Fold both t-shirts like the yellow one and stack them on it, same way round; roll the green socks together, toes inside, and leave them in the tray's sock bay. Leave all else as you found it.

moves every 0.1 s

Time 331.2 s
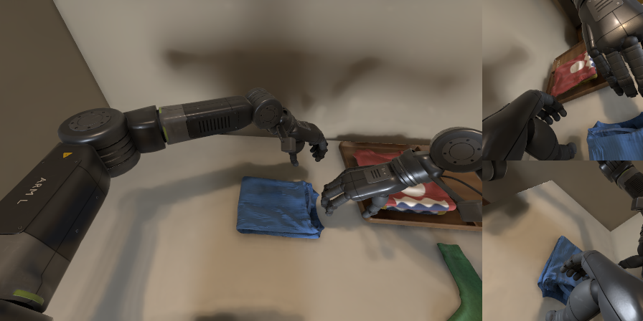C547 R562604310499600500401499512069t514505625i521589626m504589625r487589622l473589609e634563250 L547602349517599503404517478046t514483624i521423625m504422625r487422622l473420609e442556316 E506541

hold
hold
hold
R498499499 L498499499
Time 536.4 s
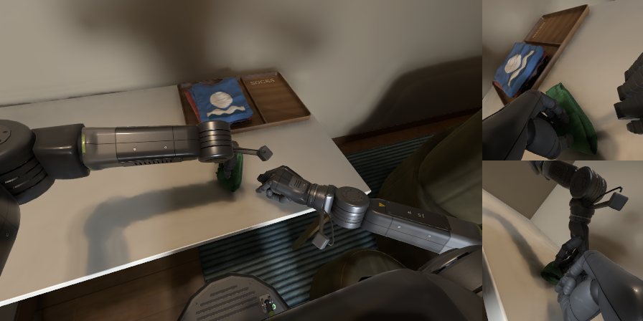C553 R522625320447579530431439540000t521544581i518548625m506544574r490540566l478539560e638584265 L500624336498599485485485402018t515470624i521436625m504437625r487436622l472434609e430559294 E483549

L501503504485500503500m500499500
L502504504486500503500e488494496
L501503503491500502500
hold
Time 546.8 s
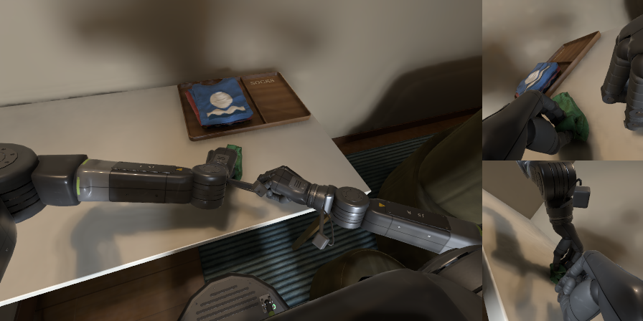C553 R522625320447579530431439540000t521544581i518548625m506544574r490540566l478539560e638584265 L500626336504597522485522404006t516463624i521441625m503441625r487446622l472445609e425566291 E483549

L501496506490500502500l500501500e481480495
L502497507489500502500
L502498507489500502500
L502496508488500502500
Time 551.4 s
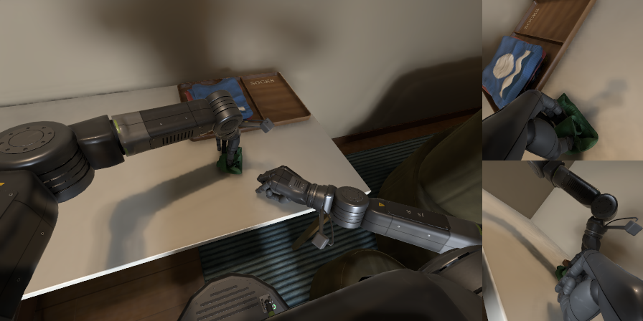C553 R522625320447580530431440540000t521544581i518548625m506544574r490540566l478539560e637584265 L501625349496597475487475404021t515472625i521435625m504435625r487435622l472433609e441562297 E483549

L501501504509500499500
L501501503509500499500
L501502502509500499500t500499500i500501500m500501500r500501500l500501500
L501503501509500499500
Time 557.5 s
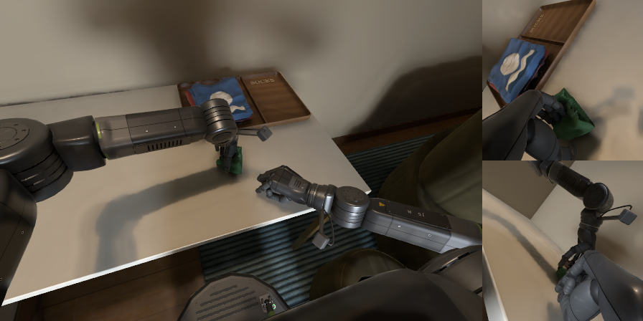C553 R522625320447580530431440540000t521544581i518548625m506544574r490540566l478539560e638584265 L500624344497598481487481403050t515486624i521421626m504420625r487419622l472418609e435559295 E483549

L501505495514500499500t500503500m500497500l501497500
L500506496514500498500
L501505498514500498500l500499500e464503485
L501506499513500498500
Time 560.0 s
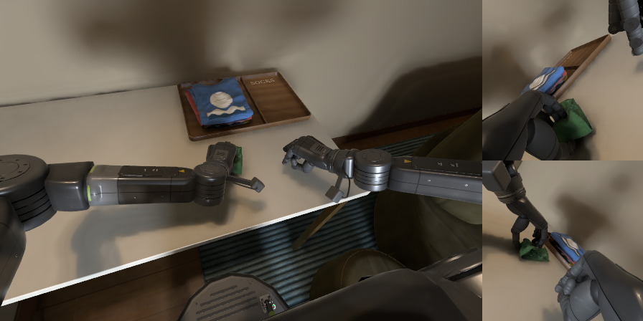C553 R543617341470591529435458564000t521544581i518548625m506544574r490540566l478539560e641555278 L500628345505594534487535407037t515478624i521427625m504425625r487428622l472426609e426572289 E483549

R524493520496510497500 L502502503503500500500t500499501i500503501m500504501r500502500l500501500
R520492521496510496500 L502502502503500500500t500499500i500501500m501500500r500503500l500504500
R517492521496510496500 L501502502503500500500t500493499i500504499m500502499r500504500l500505500
R514493520495509497500 L501502502502500500500t501487497i500508498m500504499r500505500l500505500
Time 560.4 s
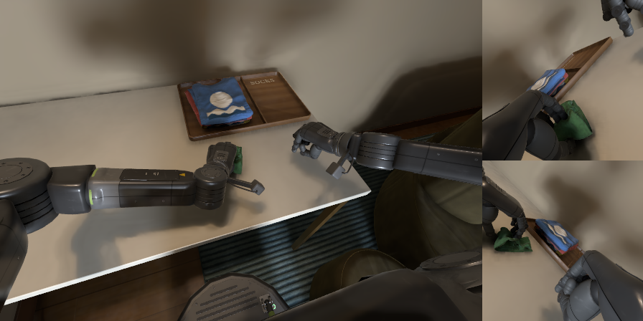C553 R550613350479594527442466574000t521544581i518548625m506544574r490540566l478539560e641553279 L500628345505592538487539409030t515475624i521431625m504428625r487431622l472430609e426573289 E483549

R511494518495508497500 L501502503502500500500t501486497
R509495516495507497500 L501502503502500500500i500506499m500504500
R508496514496506497500 L501502503502500500500t500494499i500504500m500503500r500502500l500502500
R506498509497504499500 Lt500495499i500504499m500503499r500503500l500503500
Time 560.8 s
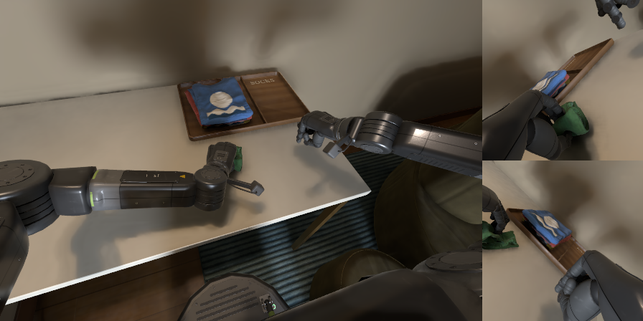C553 R553610357486596523448473581000t521544581i518548625m506544574r490540566l478539560e640556280 L500628346505591541487541410015t516464622i521436625m504433625r487435622l472433609e426574288 E483549

Li500504499m500503499l500503500
Lt500499500i500503500m500502500r500503500l500503500
Lt499502501i500501500m500501501
Lt499503501i500501500l500502500
Lt499503501r500502499
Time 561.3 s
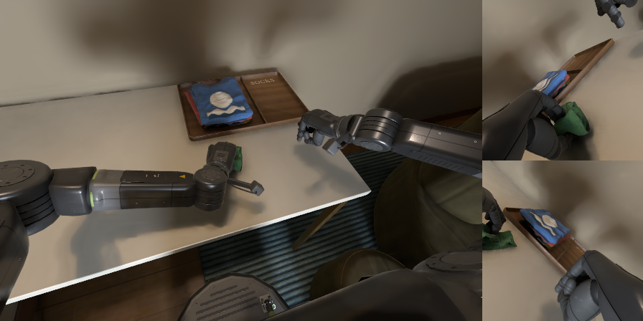C553 R553610357486596523449473581000t521544581i518548625m506544574r490540566l478539560e640557281 L500628346505591541487541410016t516467623i521437625m504434625r487438622l472437609e426574289 E483549

Ll500502500
R502503500 Lt500502501
R502503501 Li500500501
hold
Lr500501500
Lm500501500r500502500
Ll500501500
Lt500496499i500503499m500502500
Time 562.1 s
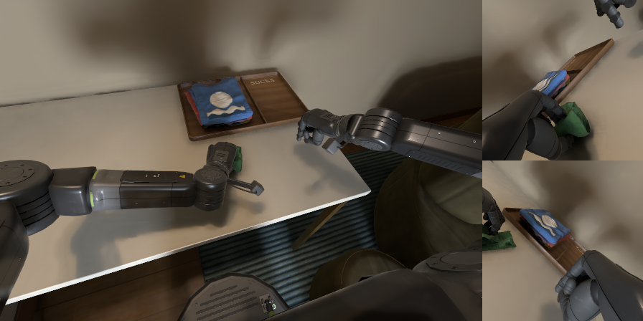C553 R553610357486596523449473581000t521544581i518548625m506544574r490540566l478539560e640557281 L500628346505591541487541410019t515470624i521436626m504435625r487441621l472439609e426574288 E483549

L502501503499500500500t500491497i500505498m500503499
L502501504498500500500t501486496i499507498m500504499
L502501504497500500500
hold
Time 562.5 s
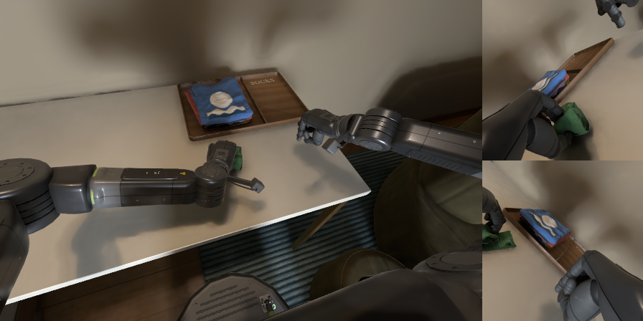C553 R553610357486596523449473581000t521544581i518548625m506544574r490540566l478539560e640557281 L500628347505592539487539409011t516464623i521439625m504437625r487441621l472439609e426574289 E483549

Li500507498m500503499r500501500l501501500
hold
hold
Lt501491497r500501500l500501500
hold
Li500507498
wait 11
L501500502497500501500
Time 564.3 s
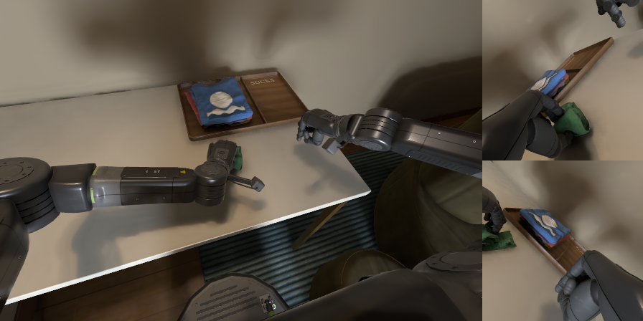C553 R553610357486596523449473581000t521544581i518548625m506544574r490540566l478539560e640557281 L500628347505592538487538408010t516464623i521439625m504437625r487442621l473441609e426573289 E483549

L501498503494500501500
L502495504492500501500
L502495504491500502500
L502495505491500502500
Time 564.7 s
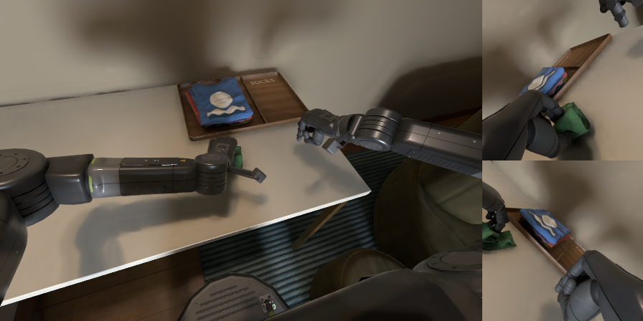C553 R553610357486596523449473581000t521544581i518548625m506544574r490540566l478539560e640557281 L500626347504596529487529405010t516464623i521439625m504438625r487442621l473441609e428569291 E483549

L502495505490500501500
L502495506489500501500e482480496
L502495506489500502500
L502496507488500502500
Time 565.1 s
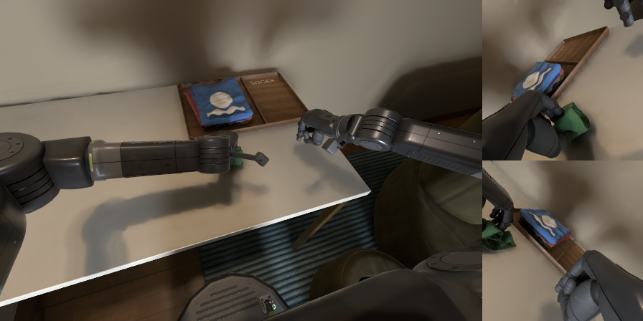C553 R553610357486596523449473581000t521544581i518548625m506544574r490540566l478539560e640557281 L501624349502599515486515402010t516464623i521439625m504438625r487442621l473441609e430563293 E483549

L502496507488500502500
L502496508487500502500
L502496509487500502500
L502498509487500502500
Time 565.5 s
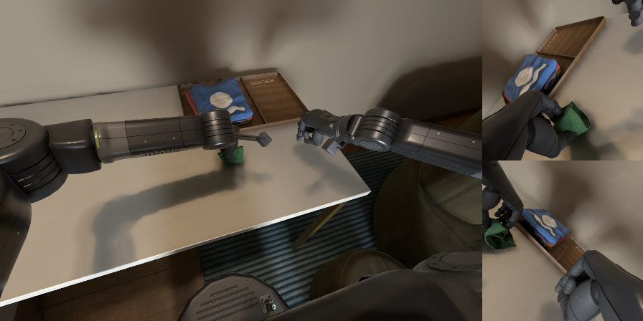C553 R553610357486596523449473582000t521544581i518548625m506544574r490540566l478539560e640558281 L501622351499600497486497401010t516464623i521439625m504438625r487442621l473441609e435559295 E483549

L502499509487500502500
L502500509487500502500
L502501510488500502500
L502503510488500502500
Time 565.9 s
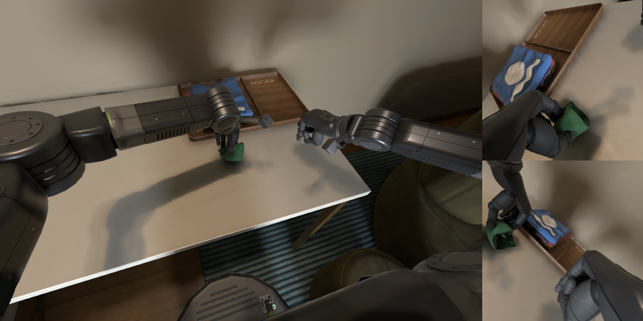C553 R553610357486596523449473582000t521544581i518548625m506544574r490540566l478539560e640558281 L501621353497598479487479403010t516464623i521439625m504438625r487442621l473441609e441557297 E483549

L502503510488500502500
L502503510488500502500
L502503510489500502500e497507499
L503504510490500502500
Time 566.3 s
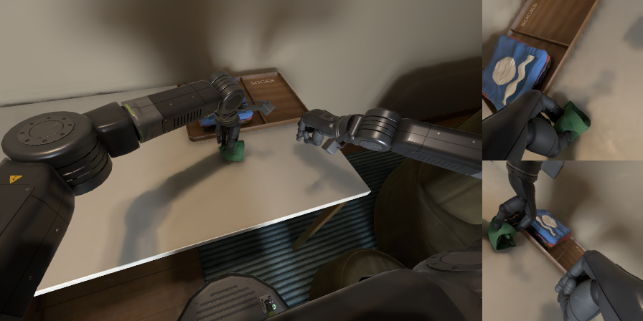C553 R553610357486596523449473582000t521544581i518548625m506544574r490540566l478539560e640558281 L501622356495593463487463408010t516464623i521439625m504438625r487442621l473441609e451559298 E483549

L502505511490500502500
L502506512491500502500
L503507511491499501500
L503508512493499501500
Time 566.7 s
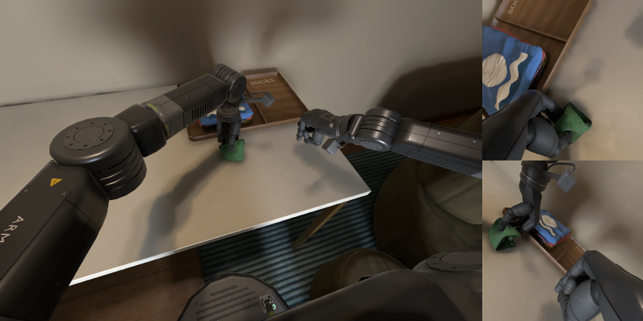C553 R553610357486596523449473582000t521544581i518548625m506544574r490540566l478539560e640557281 L501623358493587451488451414010t516464623i521439625m504438625r487442621l473441609e464561298 E483549

L502508512494500501500
hold
hold
hold
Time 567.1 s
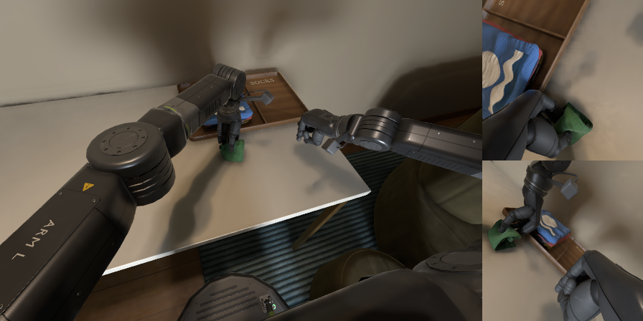C553 R553610357486596523449473582000t521544581i518548625m506544574r490540566l478539560e640557281 L501624358493584447488446417010t516464623i521439625m504438624r487442621l473441609e474561296 E483549

hold
hold
L504502508
L504501508
hold
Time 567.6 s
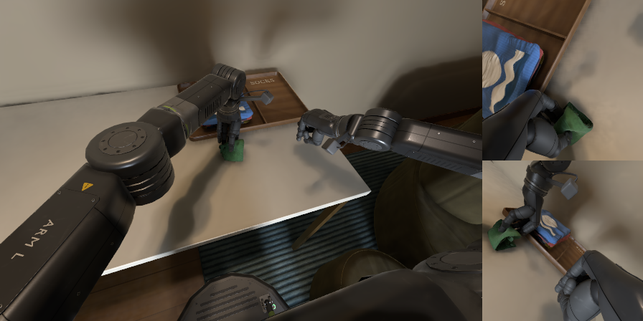C553 R553610357486596523449473581000t521544581i518548625m506544574r490540566l478539560e640557281 L501624359493584447488446416010t516464623i521439625m504438624r487442621l473441609e474561296 E483549

hold
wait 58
L503502508501500500500
L503502508503500500500
L502501508504500500500
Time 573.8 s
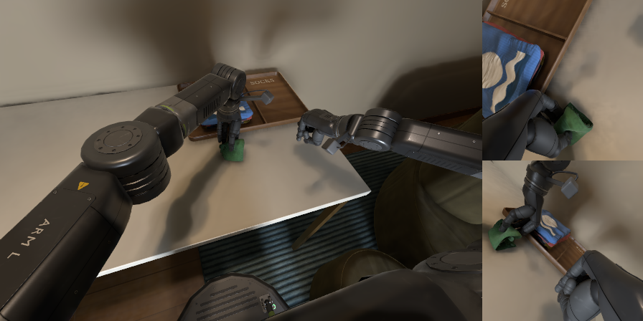C553 R553610357486596523449473581000t521544581i518548625m506544574r490540566l478539560e640557281 L501624359493585448488448415010t516464623i521439625m504438624r487442621l473441609e471561297 E483549

R502503499 L502501507505500499500
L503501506505500499500
L503501505505500500500t500491497
L503501504505500500500t500494499i500504499r500499500l500498500
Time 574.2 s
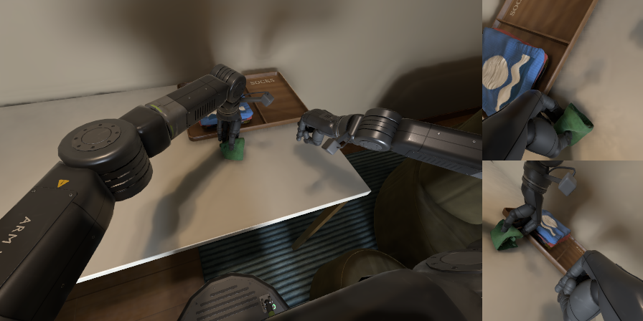C553 R553610357486596523449473581000t521544581i518548625m506544574r490540566l478539560e640557281 L502624360493589455488454412010t516464623i521439625m504438625r487442621l473441609e464561298 E483549

L502501504506500499500t499502501i500499500m500499501r500495500l500494500
L502502504507500499500t499507501i500496500m500497500r501493500l500492500
L501502505508500499500m500498501
L502502505509500499500t499508500i500495500m500496500r500495500l500495500
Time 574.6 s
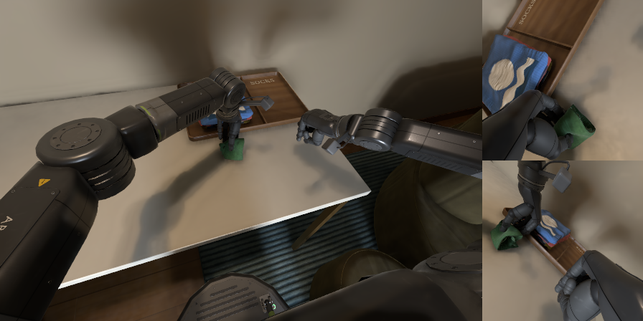C553 R553610357486596523449473581000t521544581i518548625m506544574r490540566l478539560e640557281 L502624361494593464487463408019t515470624i521436625m504435625r488436621l473433609e457561298 E483549

L502501504509500499500i500497500
L503501503510500498500t500502500m500498500
L502502504511500498500e454506493
L502502504511500498500e456508492
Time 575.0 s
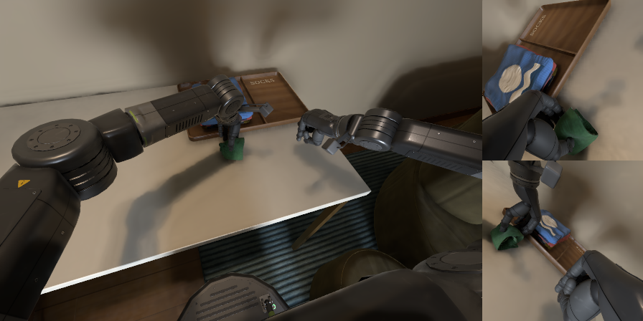C553 R553610357486596523449473581000t521544581i518548625m506544574r490540566l478539560e640557281 L502624362497597477487477404026t515474624i521433625m504433625r487433621l473431609e450562298 E483549

L502502504511500499500
L502501503511500499500
L501502502510500499500i500499500r500501500l500501500
L501503501511500498500t501495500i500501500m500502500r500505500l500505500
